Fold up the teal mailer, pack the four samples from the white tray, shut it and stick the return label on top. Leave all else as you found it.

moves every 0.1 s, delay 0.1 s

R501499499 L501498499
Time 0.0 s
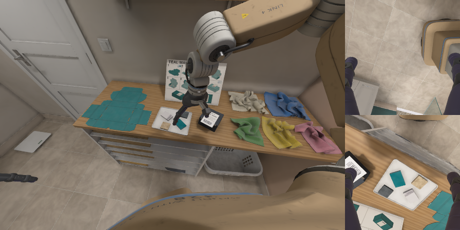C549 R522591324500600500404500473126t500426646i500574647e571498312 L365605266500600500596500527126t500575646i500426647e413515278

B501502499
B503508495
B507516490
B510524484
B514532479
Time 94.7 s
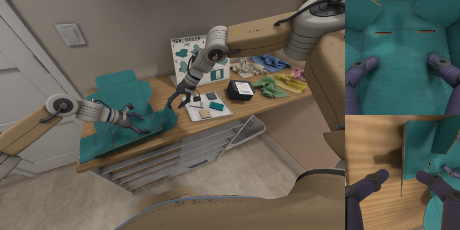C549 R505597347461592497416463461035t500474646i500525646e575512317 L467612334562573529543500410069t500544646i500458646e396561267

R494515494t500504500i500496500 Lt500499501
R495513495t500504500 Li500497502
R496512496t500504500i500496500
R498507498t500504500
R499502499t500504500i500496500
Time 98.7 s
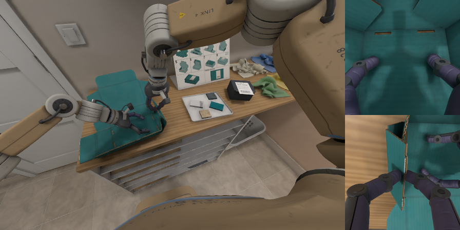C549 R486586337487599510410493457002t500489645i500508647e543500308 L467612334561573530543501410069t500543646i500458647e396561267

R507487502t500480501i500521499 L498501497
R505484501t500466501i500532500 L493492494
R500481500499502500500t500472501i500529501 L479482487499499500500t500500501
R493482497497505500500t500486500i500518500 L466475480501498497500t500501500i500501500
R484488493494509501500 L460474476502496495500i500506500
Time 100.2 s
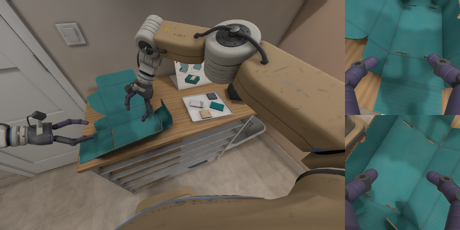C549 R460591328453583470432488572070t500456646i500543646e534524311 L408593313568551552564495423070t500544646i500457646e365554221

R486522491482528506500 L471515526503494493500
R485522491486522505500 L480521537502495495500
R486519491491516503500 L486521537501496497500
R492511493495508502500 L494512524
hold
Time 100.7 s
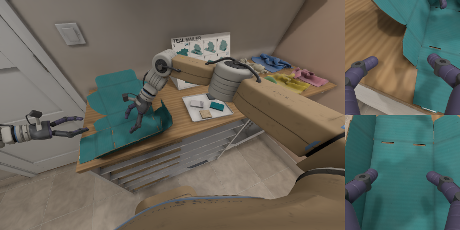C549 R453600325440575471457501590070t500456646i500543646e542541315 L400602328568545558567492427070t500544646i500457646e370558234

hold
hold
hold
hold
hold
R503498498 L503498500
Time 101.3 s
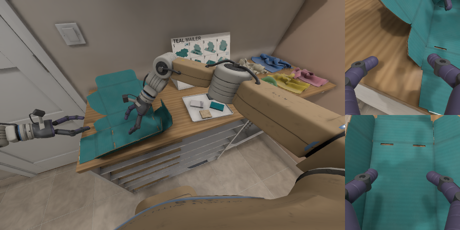C549 R453600325440574471457500590070t500456646i500543646e542541315 L400602328568546558568492427070t500544646i500457646e370558234

hold
R503499499 L502499499
hold
hold
R502506498 L507498501
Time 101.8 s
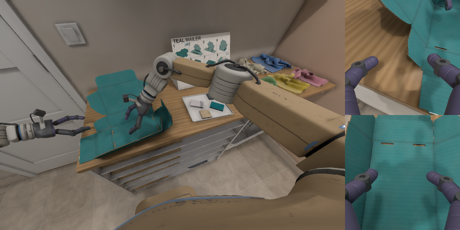C549 R454600325440574471457500590070t500456646i500543646e542541315 L400602328568546558568492427070t500544646i500457646e370558235

R502518498 L515498506
R502526498 L522498509
R502526499 L523498509
R502522498 L524498509
R501517498 L526498511
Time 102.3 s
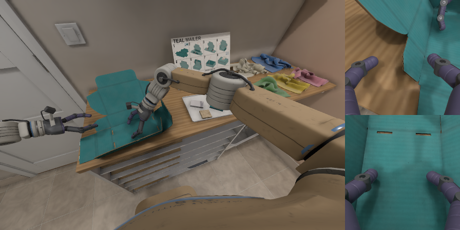C549 R454612325440574471456500590070t500456646i500543646e540547313 L409602333568546558568492427070t500544646i500457646e372561237

R502510498 L528498512
R503510498i500501501 L529499513
L528499513
L528498512e508503513
Rt500501501 L524497504501503500500
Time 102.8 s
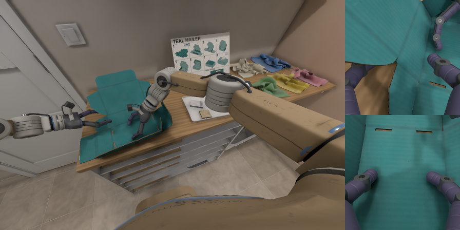C549 R453612325439573470457500590070t500456645i500542646e539548314 L423602340568546558568492427070t500544646i500457646e376564244

Ri500502502 L517496492501508500500
L512497482500510500500
L510499479500508500500
Rt500502501 L510503478503507503500
Ri500503502 L510506478508507507500
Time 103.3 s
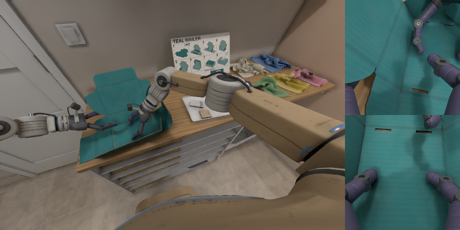C549 R453612326438573470457500590070t500456646i500542646e539548313 L430603331574546549557497418072t500544646i500455646e375564242

L509509480510509510500i500502501
Ri500504501 L508512485508512510500i500504501
Ri500504501 L507512489508514510500
Rt500502500 L505511492509513511500i500507500
L503510493510511512500i500508500
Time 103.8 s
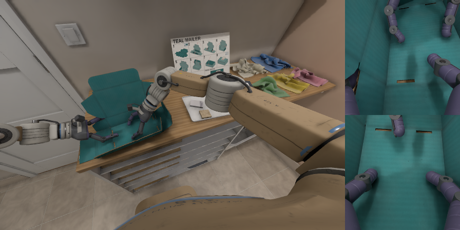C549 R453612326438573470457500590070t500456646i500542647e539548314 L433608325575551543539518410075t500544646i500452647e374564240

Ri500505501 L502508495512509512500i500510500
Rt500503500 L502506496509506509500
Ri500505501 L500507497504503505500t500496500i500509500
Lt500486498i500524497
Lt500475495i500540492
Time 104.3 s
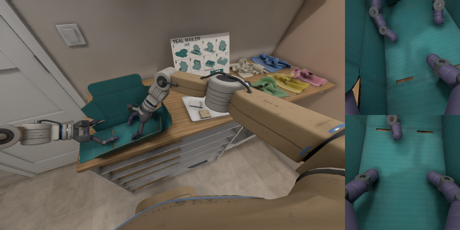C549 R453612326438573471457500590070t500457646i500543646e538548314 L433609325573553542529532410073t500540646i500451647e373563241

Rt500501501i500505501 Lt500475494i500544490
R504498498t500492501i500514501 Lt500489498i500536493
R506480498t500491501i500517500 Lt500523504i500500501
R512465499t500491500i500520499 Li500492501
R513471498t500497499i500505499 Lt500525504i500479503
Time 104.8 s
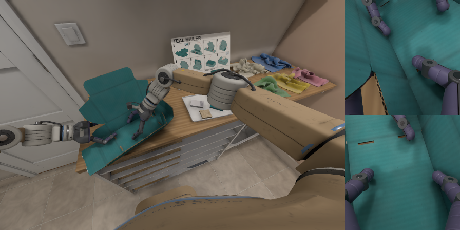C549 R456603325439574472457500590095t500447647i500558647e544545315 L433610324573554543528534410051t500529644i500462647e374563239

R509488498500500500500t500500499i500496499 Lt500523502i500491500
Ri500493500 Lt500523502i500496500
Lt500523501
Lt500524501
Lt500524500
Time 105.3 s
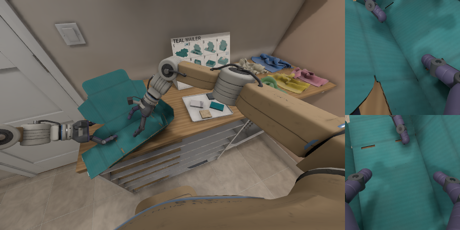C549 R457602325439574471457500590088t500448646i500552647e546544316 L433609324573553543528534410066t500538645i500455647e374563239

L501499499500500500500t500523500
Lt500522499i500501499
Lt500520499
Lt500514498
Lt500512499
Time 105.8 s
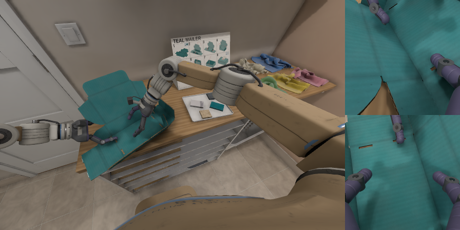C549 R457602325440574471457500590088t500448646i500552647e546544316 L433608324574552543529533410076t500549646i500456646e374563239

R505494499 L502505497500500503500t500511499
R513484501 L503511495500500504500t500509499i500501500
R524474502 L503515494499501504500t500508500
R535468503 L502515494t500508500i500501501
R542467505 L501514497500500504500
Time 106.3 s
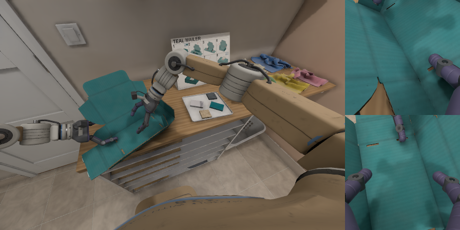C549 R467592327439574472457499591088t500448646i500552647e555542320 L433609324574554541528532409070t500544645i500457646e373563240

R545467507499500501500e542482508 Lt500511501
R547472508497500502500e544484504 L500513498
R550482510495499504500e545490500 Lt500511501
R553490512494499507500e548497497
R555495513493500508500e547502494 Lt500511500
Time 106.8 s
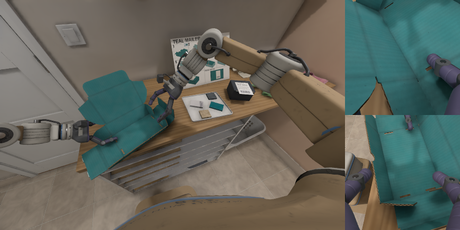C549 R490582331435569469458501591088t500448646i500552647e579537320 L433609324573554541527531409069t500543646i500457647e373563241

R552503513493500508500e538506493
R545517511493500507500e528511492
R535531508494500506500 Lt500511501
R524542504496500504500
R513544501497500503500 Lt500510501
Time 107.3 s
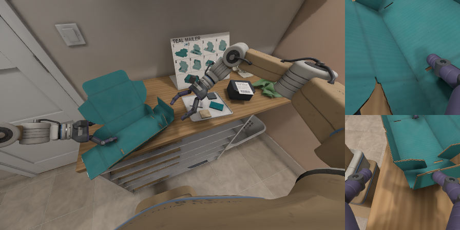C549 R511592336427557463458505591088t500448646i500552647e593543316 L433609324573554541527531409069t500543645i500457647e373563241

R503539498
R496531496 Li500500499
R490526495499500499500
R486520493497500499500
R483511492497499500500 Lt500510501i500499500
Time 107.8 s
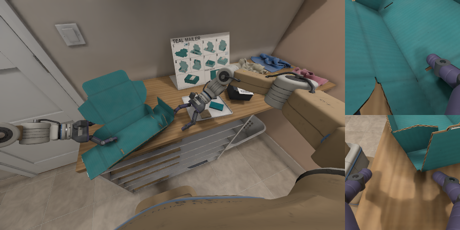C549 R508609334426555460457508590088t500448646i500552647e588551316 L433609324573554541527531409069t500543645i500457646e373563241

R483504491499498502500
R483498491501499503500
R484494491504502504500
R486491491506506505500
R486489490508508506500
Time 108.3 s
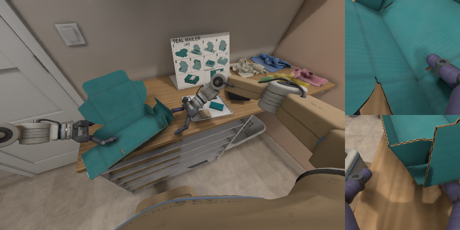C549 R500609330423552464459503591088t500448646i500552647e589557314 L433609324573554541527531409069t500542646i500457646e373563241

R485489490509510507500
R484490491508512506500 Li500500501
R483491494505512505500
R483492498503511503500i500499500 Lt500510501
R484494502502507502500
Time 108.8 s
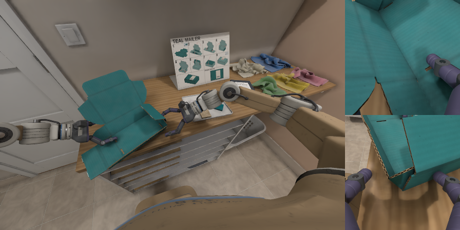C549 R492604328414549486478490597088t500448646i500553647e598564308 L433609324573554541527531409069t500542646i500457647e373563241

R486496504i500498500
R488497507501501500500
R489498508501499500500
R489498508500494500500 Li500501499
R491499506500491500500
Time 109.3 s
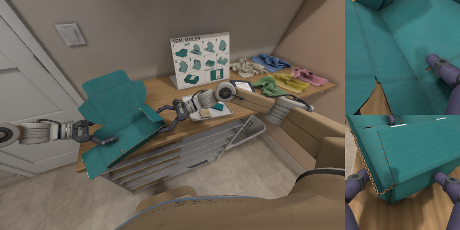C549 R486603332413548487479488597090t500446646i500552646e592564310 L433609324573555541527531409068t500542646i500457647e373563241

Rt500502501
R497499500t500503501i500497501 Lt500510502
R498499499t500504501 Li500499500
Rt500505500
Rt500505500i500496501
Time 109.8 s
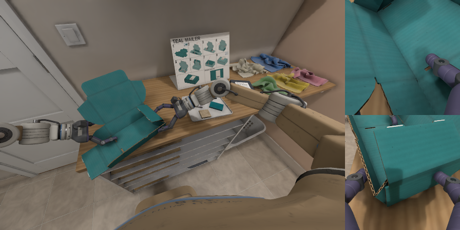C549 R485603333414548483474488596092t500446646i500554646e590563312 L432609324573554541527531409067t500541647i500457646e373563241

R500499500t500510500i500486500
R507500506t500523499i500465497 Lt500511500
R515501512t500537495i500446488
R520501515t500539492i500447483 Lt500512500
R521499516500498499500t500531491i500460482
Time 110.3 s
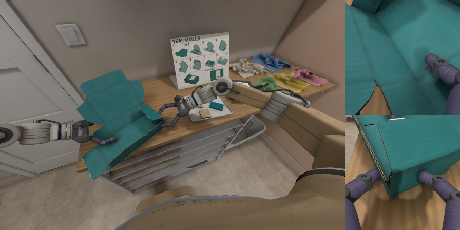C549 R491603337414548483474488596022t500473644i500512639e592561312 L433609324573554542528532410067t500540646i500457646e373563241

R521495519501498498500t500527491i500480493 Lt500513500i500500501
R520485520501498496500t500516497i500496504
R514466517502496493500t500507500i500507509 Lt500514500
R503452510502495491500t500491504i500524512 L500510498500499504500
R492449501502494489500t500478503i500535510 L498507498500496503500t500514500
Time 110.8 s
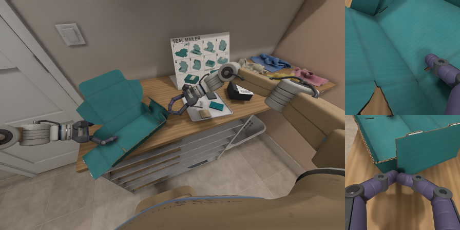C549 R499592345419556480468488594002t500487643i500505641e590549316 L433609324573553543529532410068t500541646i500456647e373563240

R486459494502494490500t500470503i500538506 L497504498499494502500t500515500i500501500
R490477494501496494500
Rt500489500
L500504496501500503500t500511500
hold
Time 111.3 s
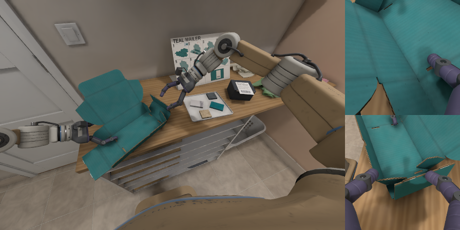C549 R495582343426563476462490592069t500457646i500542647e584539319 L432608324570554546534531411070t500544646i500457647e372564237

hold
L500499499500500500500t500511500
Lt500510500
hold
Lt500504500
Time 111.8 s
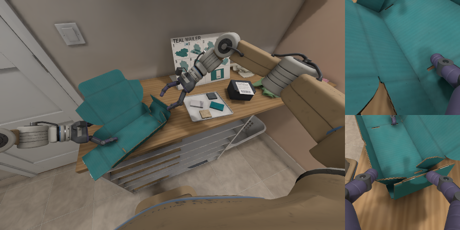C549 R495582343426563476462490592069t500457646i500542647e584539319 L432608324571553546535531412075t500548646i500457647e373564236

Lt500503500
Lt500502500
R491497493501499498500 L498500499499497500500t500501500
R474494483501497495500 L494501500498491500500t500500499
R460495476502495492500 L490501501498487499500t500499500
R455500474502494490500e451480503 L488502502497485497500t500498500
R458512477502494488500e445480499 L488502504497484497500t500497500
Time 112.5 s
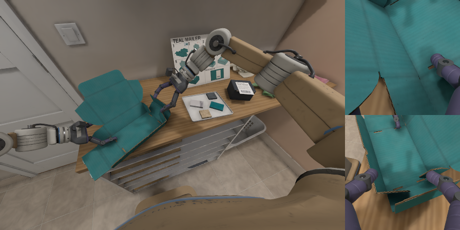C549 R484581337433569473457492590070t500457646i500542647e570535321 L430609324565554553546528416075t500548646i500457647e371565232

R464525482503493488500 L489502504497484497500t500497500
R471534487503493489500 L492501503498487498500t500496500
R475537489503494489500 L497500501499493499500t500496500
R481536491503496491500
R490532492502498495500 Lt500497500
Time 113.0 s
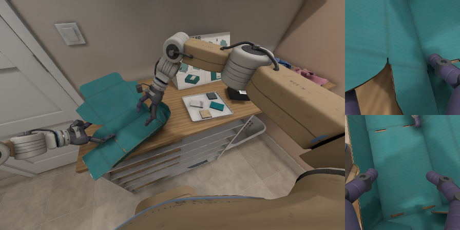C549 R467596329452582469445500584070t500457646i500542647e541532315 L426610326556554563563521425071t500544646i500457647e371567228

R499529493501499499500 L501499499500500500500
R502529493
R502522494
R502510496
hold
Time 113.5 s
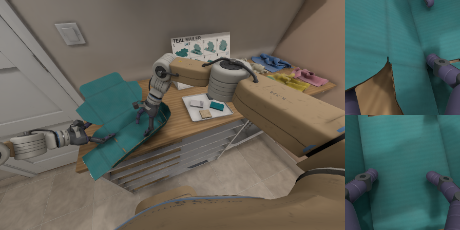C549 R465610326455584469444500583070t500457646i500542647e540539314 L426610326556554563563521425069t500542646i500457647e371567228

Lt500500501
Lt500501501
hold
R502499499 Lt500501500
R501501501500497499500 L501499501500501500500t500501500
R499500505500495500500 L501499504500503500500t500502500
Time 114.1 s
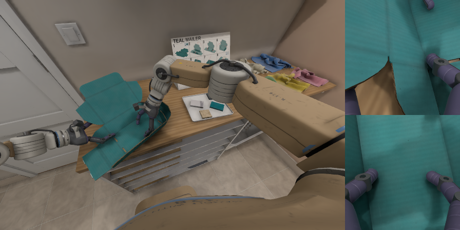C549 R465611327456584468443501582069t500457646i500542647e538539314 L425610326557554562563521425069t500542646i500457647e371567229

R498498503500498500500i500501500 L499499507500505501500
R501498498501503500500 L498499509500506501500
R503499493500506500500 L498499512500508501500t500499499
R503498493500507500500 L499499514500509501500
R501498492500508500500 L499499515501511500500
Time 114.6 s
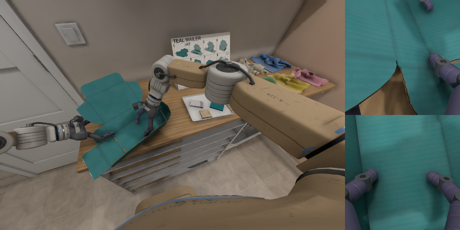C549 R465611327454584470446500584070t500457646i500543647e539540314 L424610331564554555553521418071t500545646i500457647e374565238

R500498493500509500500 L499499515500511500500t500499500
R499498494500509501500 L500499514500511501500
R498498496500509501500 L501499514500511501500t500498500
R498499497500508500500 L503499514500511501500
R497499497500508500500 L505501513500510500500t500498501
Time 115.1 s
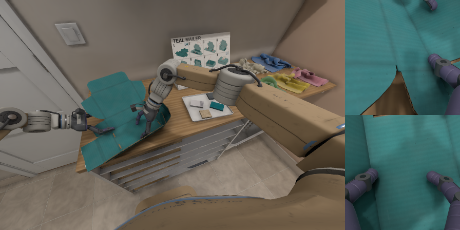C549 R463611325450584479461500592069t500457646i500543647e546545316 L425610339575553539534520408071t500544646i500457647e382557256

R497499496500508500500 L506504512499509499500t500498501e544477548
R497498497500508501500 L502500513500508502500e550482542
R498498497500507501500 L499497513502507504500e542493529
R498499498 L501497509502506503500
R492499500t500498500 L502498502501504502500t500497500
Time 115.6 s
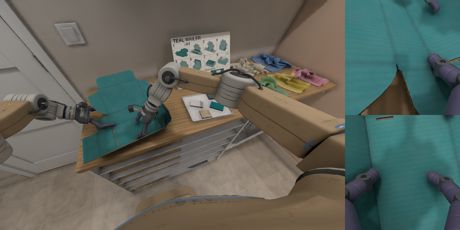C549 R460611324448584484472500596068t500458646i500543647e548547316 L425609344579554528521520404071t500544647i500457647e401550273

R485500502500497500500t500497500
R485502503 L501499497i500500499
R490505502501499500500t500499500
R496507500t500501500
R499509499t500501500 Lt500500499
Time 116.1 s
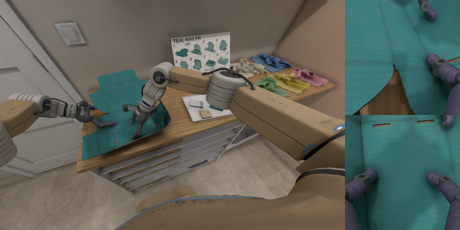C549 R455611326448584483469500595070t500455646i500541646e539545314 L425610345579554529520521404068t500542646i500457646e402550274

R500510498 Lt500501499
Rt500502500i500503501 Lt500502500i500500501
Rt500503500i500504501
Rt500503501
Rt500504501i500505502
hold
Rt500504501i500505502
Rt500505501i500506502 L500498497
hold
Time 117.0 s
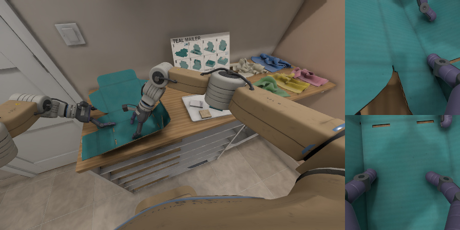C549 R455611326447583483469500595070t500455646i500541646e539545314 L425610345579554528520521404070t500543646i500457647e401550274

Ri500507502
hold
Rt500505500
Ri500507502
Ri500508502 Le494499497
Rt500506500 Le490498495
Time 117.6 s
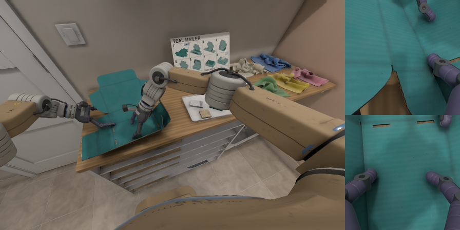C549 R454611326447583483469500595070t500455646i500541646e539545314 L425610345579554528520521404070t500544646i500457647e400550273

L501498498499497498500e484498491
Ri500509502 L503495495496491495500i500500499
L505491491493486493500
L505488490493485492500
Rt500507501i500510502 L504487491493485492500
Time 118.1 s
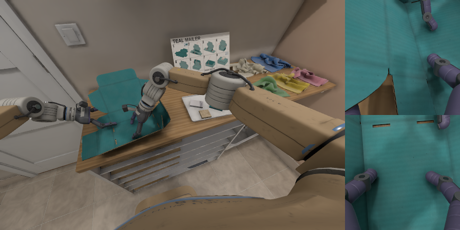C549 R455611327447583484469499595070t500455646i500541647e539546314 L426607343578550538538511408070t500544646i500457646e386552263

Ri500510501 L503488492493485493500
Ri500510501 L503488492492485493500e485523471
L504489492493485492500i500500501e489522474
Rt500505500 L505492490495490493500
L507496485498498497500
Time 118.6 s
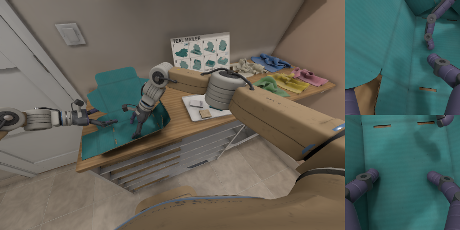C549 R454612327447583483469500595070t500458647i500544647e539546314 L428602339573546551560494420071t500544646i500456647e378562249

Rt500504500 L509502481502504501500
L510506479507507506500
L509509480510509509500i500503500
Ri500508501 L508512484509512510500
Rt500503500i500507500 L506513489508513510500
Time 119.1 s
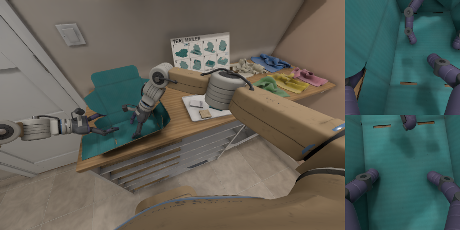C549 R454612327447583483469499595070t500458646i500544647e539546314 L432606330574549547549509413074t500544646i500453647e375564243

L504512493508513511500i500506499
L503510495510511511500i500508499
Rt500503500 L502509496511510511500i500509499
L501507497510507509500i500510500
L499508498506504507500i500510500
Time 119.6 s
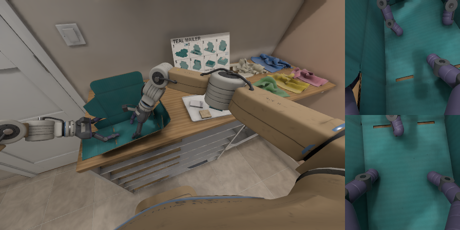C549 R454612327447583483469500595070t500458646i500544646e538546314 L433609328573553543530531410074t500543646i500452646e375562244

Li500512500
Li500514499
Rt500501500i500505501 Li500515499
R502501500t500491501i500515501 Li500516499
R504484500t500489501i500516501 Lt500502500
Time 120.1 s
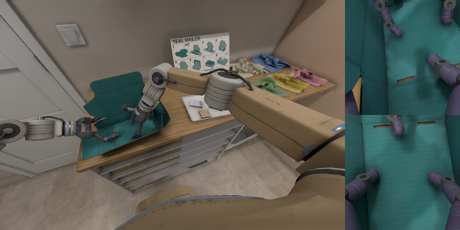C549 R454612327448583483469500595072t500457646i500546647e538546314 L433609329573553542529531410074t500543646i500452646e375562245

R510466500t500488500i500517499 Li500517500
R521455502t500496499i500501499 Li500517500
R531457505i500494500 Lt500500501
R537460507t500501500i500492500e534476512 Li500517499
R541462509499499500500t500501500e539472509 Li500518499
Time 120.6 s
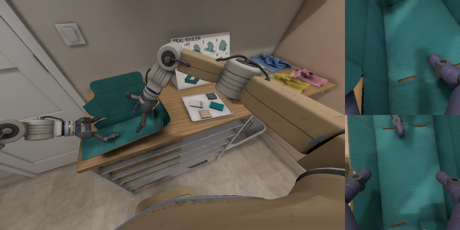C549 R466593328448584484470499595091t500447646i500554647e551537319 L433609328573553542529532410074t500544646i500454647e375562244

R545466511498499502500e544476508
R548474513496498505500e548486504 Li500519499
R553483514493496509500e553497501 Li500520499
R555493514492495512500e554505498
R557498515491494514500e548509494 Lt500499501i500520498
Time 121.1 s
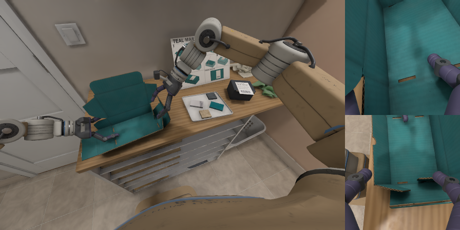C549 R490581335439576476466502594088t500448646i500552647e577531320 L433608328573553542529532410073t500544646i500454647e375562244

R554506515491494515500 Li500521498
R544522511492495513500
R533536507493496510500
R522544504495497507500 Lt500499500i500522497
R510543501497498504500 Li500523497
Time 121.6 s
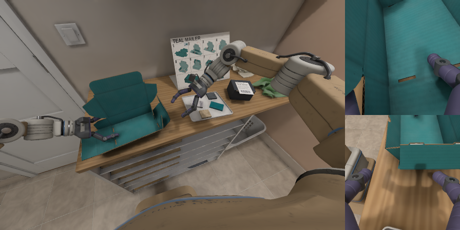C549 R511593340427557462457506590088t500448646i500552647e588540318 L433608328573554542529532410073t500544646i500454647e374562244

R502538498
R495530495499500500500 Lt500498500i500523497
R489524493498500499500
R485518491498500499500 Li500524497
R482509491498499500500
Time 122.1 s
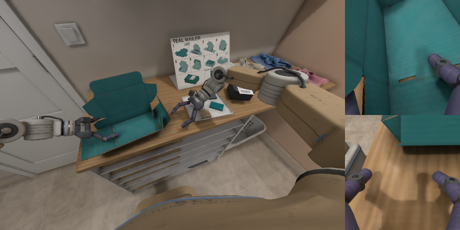C549 R508609338427555459456508589088t500448646i500552647e581548318 L433608328573554542529532410073t500545646i500455647e374562243

R482502490499499502500
R483496490501500504500 Lt500497501i500525497
R486493490504503505500 L499510496
R487491490507506505500
R487490490508509506500 Li500526496
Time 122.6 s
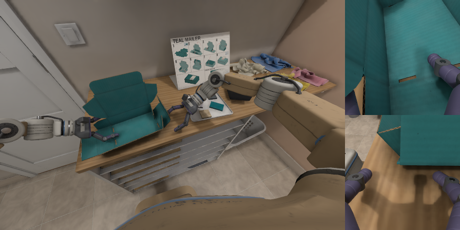C549 R500608334423552463458502591088t500448646i500552647e586554316 L433608328573554542529532410073t500544646i500455647e375562244

R485489490508511506500
R484490491507512506500 Lt500496500
R484491494506512504500 Li500527496
R484493498503510503500
R485494502502507502500
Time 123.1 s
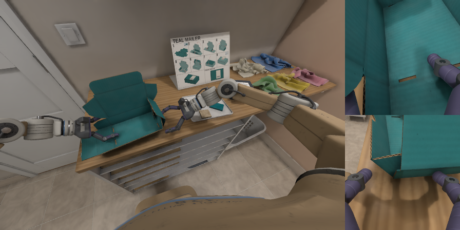C549 R492604332414549485477489597087t500448646i500551646e596563309 L433608328573554542529532410072t500544646i500455647e374562244

R486496504
R487496507 Li500528495
R489497508500498500500
R489497507500493500500
R491497505500492500500 Lt500496500i500528495
